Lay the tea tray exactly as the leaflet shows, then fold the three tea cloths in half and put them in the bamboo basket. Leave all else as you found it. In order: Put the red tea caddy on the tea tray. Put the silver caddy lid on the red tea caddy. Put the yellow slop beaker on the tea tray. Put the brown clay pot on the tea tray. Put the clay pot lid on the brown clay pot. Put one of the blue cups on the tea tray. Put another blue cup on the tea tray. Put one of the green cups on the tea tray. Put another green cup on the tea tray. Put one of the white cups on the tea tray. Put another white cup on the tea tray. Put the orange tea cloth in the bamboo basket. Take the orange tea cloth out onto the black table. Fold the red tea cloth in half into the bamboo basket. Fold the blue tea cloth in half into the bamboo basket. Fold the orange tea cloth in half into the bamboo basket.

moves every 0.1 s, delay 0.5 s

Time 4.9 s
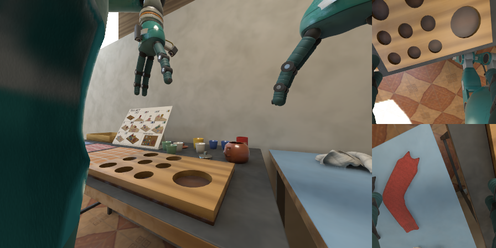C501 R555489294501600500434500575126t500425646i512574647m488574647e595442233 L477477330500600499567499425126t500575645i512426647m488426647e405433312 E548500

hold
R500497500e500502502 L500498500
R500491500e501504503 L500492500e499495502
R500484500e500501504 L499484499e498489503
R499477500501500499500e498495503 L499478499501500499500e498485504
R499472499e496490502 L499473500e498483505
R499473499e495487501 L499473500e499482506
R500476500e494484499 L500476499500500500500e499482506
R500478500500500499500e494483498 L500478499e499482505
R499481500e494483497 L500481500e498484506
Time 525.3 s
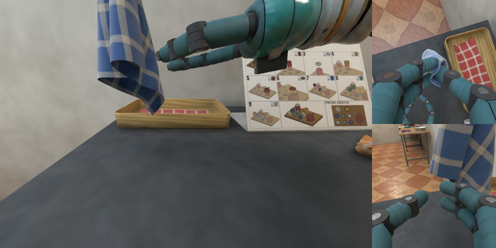C523 R495496298404521520520500598014t500484646i512515647m488515647e621463272 L478441315454587517534500594000t500509647i512496647m488496648e440397268 E500523

hold
hold
hold
hold
R501499501t500498500i500502500m500501500 L500500500499500500500
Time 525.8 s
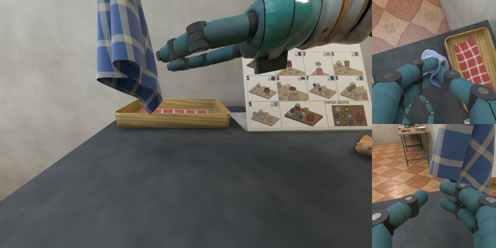C523 R495496298404521520520500598014t500484646i512515647m488515647e621463272 L478441315454587517534500594000t500509647i512496647m488496648e440397268 E500523

R503499502500499500500 L500500500498501498500
R504499502500498500500 L499500500498502497500
R504499503 L499500500497503496500
R505499503501498500500 L499500499496503495500
R506499504500497500500 L499500499496503495500
R507499504500497499500 L499500499495504494500
R507499504500497499500 L498500499494505493500
R507499506500497500500 L498500499494505492500
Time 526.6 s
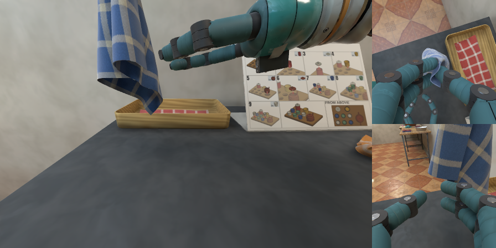C523 R497496299404521518519500598017t500482646i512517647m488516647e623465270 L478441315457589515536501593000t500509647i512496647m488496648e438398268 E500523

R508498506500497500500 L498500500494505492500
R510498506500497499500 L498500500493505492500
R511498507500496499500 L498500499493505492500
R510498508500495500500 L499500499494505492500
R510497509500495500500 L499500499494505492500
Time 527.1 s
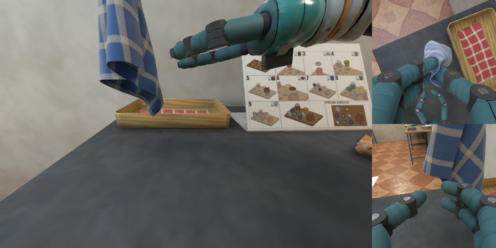C523 R500495301403522513514500599017t500482646i512517647m488516647e626473266 L477442314469594509544506590000t500509647i512496647m488496648e432400270 E500523

R510497509500495499500e500509499 L498500499494505492500
R509497510500495499500e498512501 L498501499494505492500
R507497511500495500500e495512504 L498501499494506493500
R506498511500494500500e494510506 L498500499494506493500
R505498510500493500500e493508508 L499500499493505492500
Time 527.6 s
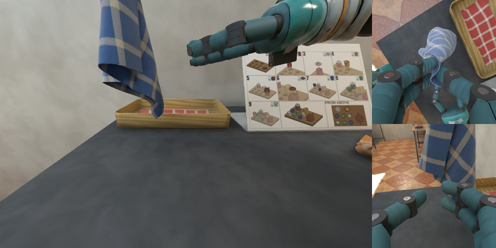C523 R506494305403523506506500600017t500482646i512517647m488516647e627477263 L477442314484599500553509584000t500509647i512496647m488496648e426403272 E500523

R504497510501494499500e492506510 L499501500493505492500
R503497511501494499500e492504510 L498501500494505492500
R502498510500494500500 L498500499494505492500
R502498509500495500500 L498500499494505492500
R501498509500495500500e490506510 L499501499493505492500
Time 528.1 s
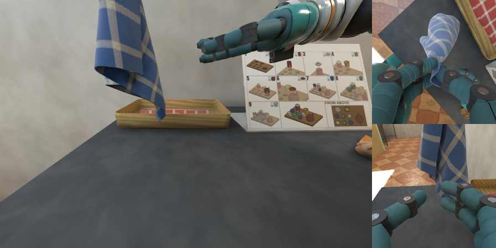C523 R510493310403524495495500600017t500482646i512517647m488516647e624483266 L476442313498599489563510577000t500509647i512496647m488496648e421407275 E500523

R501498509500495500500e489508510 L499500500493505492500
R501498508500496499500e490507509 L499501500494505493500
R501498508500496499500 L498501499494505493500
R501498508500496500500 L498500499494505492500
R501499507500497500500 L499500500495505493500
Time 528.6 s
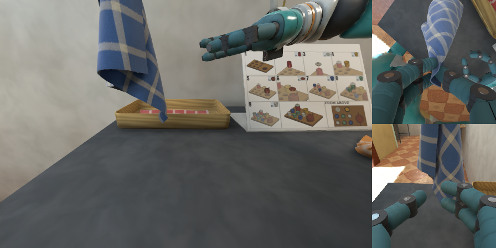C523 R512492315404525485484499599017t500482646i512517647m488516647e619486272 L476442312512596476572508569000t500509647i512496647m488496648e418411278 E500523

R500499506500497500500 L499501500495504494500
R500498505500497500500 L500501499495503494500
R501499505500497500500 L499501499496503495500
R501499505 L499501499497503496500
R500499504500498499500 L500500500497503496500
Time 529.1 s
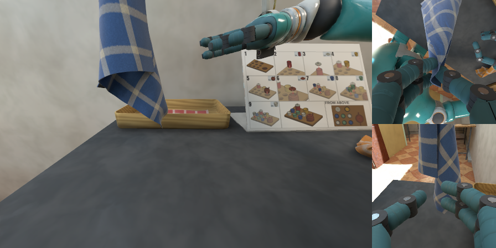C523 R512491319406525477476500597017t500482646i512517647m488516647e614488276 L475442312522590464579505561000t500509647i512496647m488496648e416416281 E500523

R500500503 L500500500497502497500
R500500503500499500500 L500500500498502498500
R500499502500499500500 L500501499499502498500
R500499501500499500500 L500501499499501498500
R500500501 L499500500
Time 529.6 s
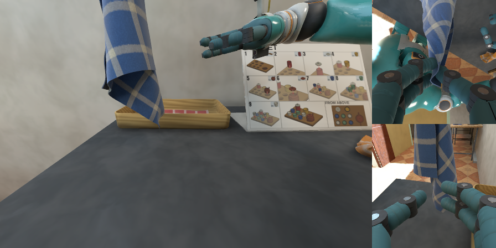C523 R513490322407525472471500596017t500482646i512517647m488516647e610488280 L475443311528585455583502556000t500509647i512496647m488496648e415419282 E500523

hold
hold
hold
hold
hold
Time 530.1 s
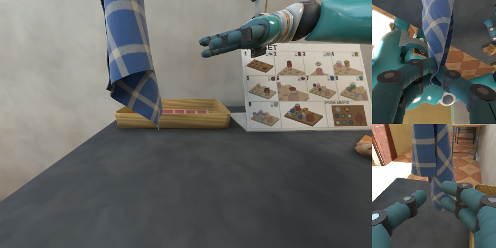C523 R513490323408526470469500595017t500482646i512517647m488516647e609488281 L475443311531582452585500553000t500509647i512496647m488496648e414420283 E500523

hold
hold
hold
hold
hold
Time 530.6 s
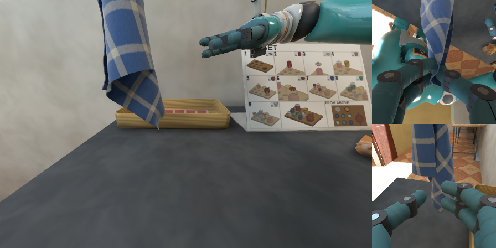C523 R513490323408526470469500595017t500482646i512517647m488516647e609488281 L475443311531582452585500553000t500509647i512496647m488496648e414420283 E500523

hold
hold
hold
hold
hold
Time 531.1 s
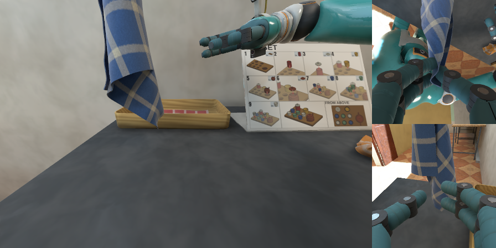C523 R513490323408526470469500595017t500482646i512517647m488516647e609488281 L475443311531582452585500553000t500509647i512496647m488496648e414420283 E500523

hold
hold
hold
hold
hold
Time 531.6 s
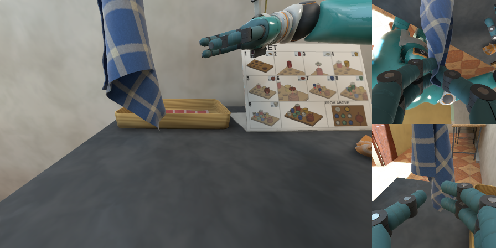C523 R513490323408526470469500595017t500482646i512517647m488516647e609488281 L475443311531582452585500553000t500509647i512496647m488496648e414420283 E500523

hold
hold
hold
hold
hold
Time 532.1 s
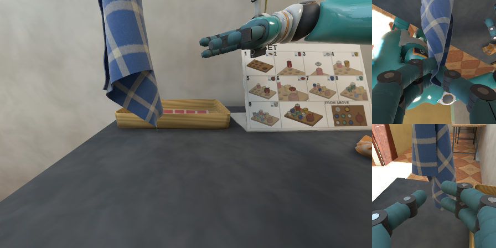C523 R513490323408526470469500595017t500482646i512517647m488516647e609488281 L475443311531582452585500553000t500509647i512496647m488496648e414420283 E500523

hold
hold
R500500499 L500500500500499501500
R500500498500501500500 L500500500501498501500
R499501497500502501500 L501500501501497502500
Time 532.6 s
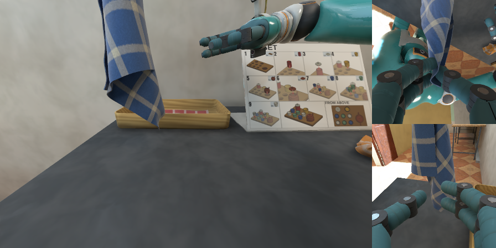C523 R513490323408526470469500595017t500482646i512517647m488516647e609488281 L475443311531582452585500553000t500509647i512496647m488496648e414420283 E500523

R499501497500502501500 L500499501501496502500e500494496
R499501496500502500500 L501499501502496502500
R498501496500503500500 L500499500503495503500
R498501495500503501500 L500500501502494504500
R498501495500504501500 L501499501502493504500
R498502494500504501500 L501499501503493504500
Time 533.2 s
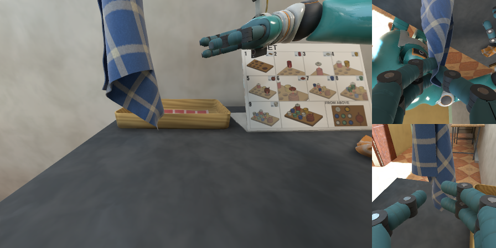C523 R512490322407525472471500596017t500482646i512517647m488516647e610488279 L475443311530583453583502556000t500509647i512496647m488496648e414419282 E500523

R497502493500504501500 L500499501503493504500
R497502492500505501500 L501499501503493504500
R497502492500505501500 L501499501503493504500
R497502492500505501500 L501499501503493504500
R497502492500506501500 L501500501503492504500
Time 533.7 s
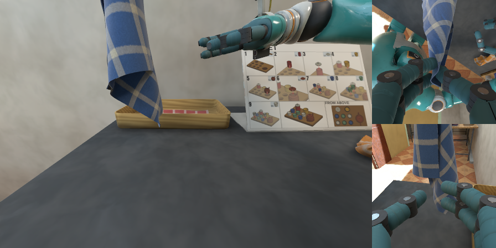C523 R511491320406525478477499597017t500482646i512517647m488516647e614489276 L476442312530587461576504565000t500509647i512496647m488496648e413416280 E500523

R497502492500506501500 L501499501503492505500
R497502491500505501500e509496491 L501499501503493505500
R497503492500505501500 L501499501503493504500
R497503492499505501500 L501500501503493504500
R497502492499505501500 L500500501503493504500
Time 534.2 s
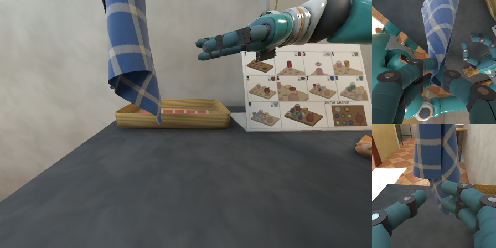C523 R510492316404523487486499599017t500482646i512517647m488516647e619490271 L476442313527591470566505575000t500509647i512496647m488496648e413414277 E500523

R497502492500505501500 L501499501503493504500
R497502492500505501500 L501499501503493504500
R497502493500505501500 L501499501503493504500
R498502494500505501500 L501499501503492504500
R498501494500504501500 L501500501503492505500
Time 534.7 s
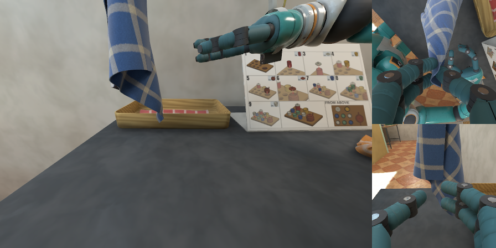C523 R508493312402521497497499600017t500482646i512517647m488516647e623488266 L476442314523595479554506584000t500509647i512496647m488496648e413411275 E500523

R498501494500503500500 L501500501503493505500e505492494
R498501494500503500500 L501499501503494504500
R498501495500503501500 L501499501503494503500
R498501495500503501500 L501500501502494503500
R498501496500503500500 L501500501502495503500
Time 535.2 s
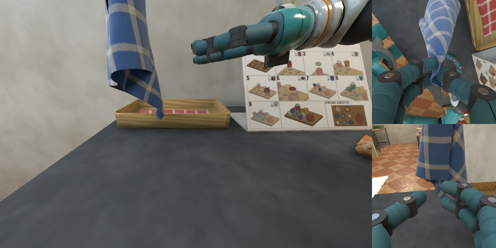C523 R506494308402519506506499600017t500482646i512517647m488516647e626487262 L476442314518598487541504591000t500509647i512496647m488496648e414408273 E500523

R498501497500502500500 L501499501502495503500
R499501497500502501500 L501499500502496503500
R499501497500502501500 L500500500501496502500
R499501497500502500500 L500500501501497502500
L500500501501498502500
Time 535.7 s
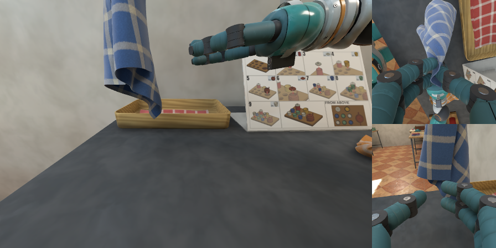C523 R505494305402518512512499599017t500482646i512517647m488516647e627484261 L477442315512599494529502596000t500509647i512496647m488496648e416405271 E500523

R499500498500501500500 L501500500501498501500
hold
hold
R500501500
hold
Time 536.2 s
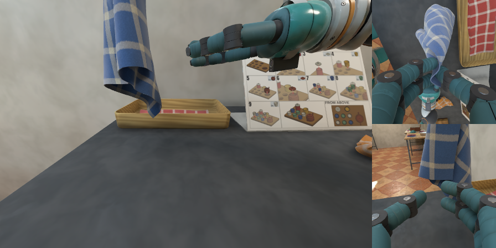C523 R504495303403517516516499599017t500482646i512517647m488516647e628482260 L477441316507600498522501597000t500509647i512496647m488496648e418403270 E500523

hold
hold
hold
hold
hold
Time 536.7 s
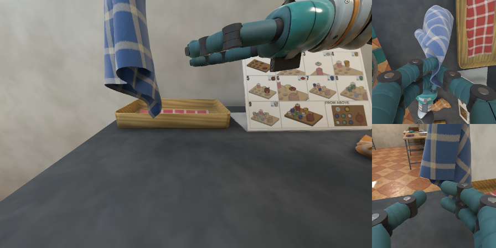C523 R504495303403517516517499599017t500482646i512517647m488516647e628482260 L477441316507600498521500598000t500509647i512496647m488496648e418403270 E500523

hold
hold
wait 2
L500500500500501500500
L500500500500502500500
L500500500500504501500
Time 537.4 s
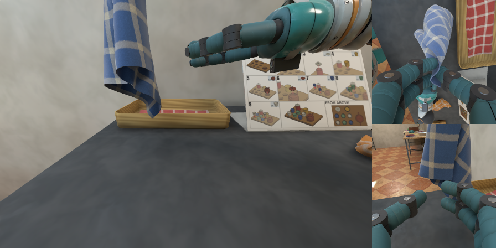C523 R504495303403517516517499599017t500482646i512517647m488516647e628482260 L477441315507600498521500598000t500509647i512496647m488496648e418403270 E500523

L500500500500506501500
L500500501500507500500
L499500501500507500500
L499500500501509500500
L500500500501510500500
L500500500500510501500
L500500500500511501500
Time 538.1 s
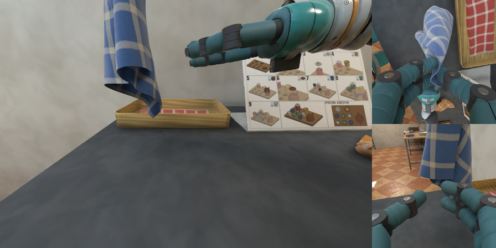C523 R504495303403517516517499599017t500482646i512517647m488516647e628482260 L477441315506600498528500596000t500509647i512496647m488496648e418404270 E500523

L501500500500511500500
L500500500500511500500
L499500500501511500500
L500500500501511500500
L500500500500511501500
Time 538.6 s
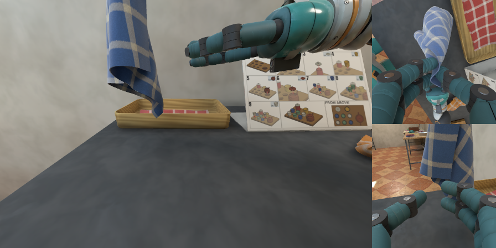C523 R504495303403517516517499599017t500482646i512517647m488516647e628482260 L477441316505600497545500589000t500509647i512496647m488496648e419405272 E500523

L500500501500511501500
L500500501500511500500
L500500500500511500500
L500500500500511500500
L500500500501511500500
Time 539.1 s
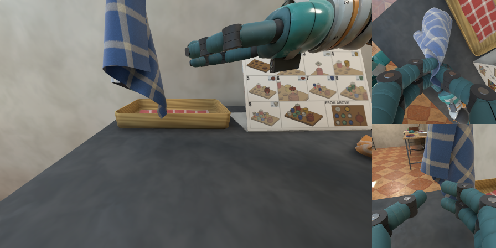C523 R504495303403517516517499599017t500482646i512517647m488516647e628482260 L477441316504600497563500578000t500509647i512496647m488496648e419406273 E500523

L500500500501511501500
L500500500500510501500
L500500500500509500500
L500500500500509500500
L500500500500508500500
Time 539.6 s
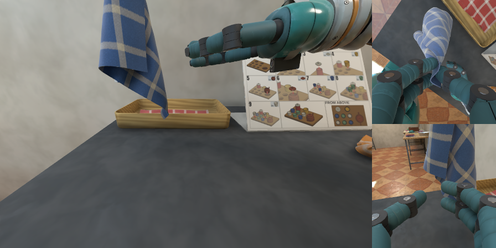C523 R504495303403517516517499599017t500482646i512517647m488516647e628482260 L477441316503600496578500563000t500509647i512496647m488496648e419408275 E500523

L500500500500507500500
L500500500500506501500
L500500500500505501500
L500500500500505500500
L500500500501504500500
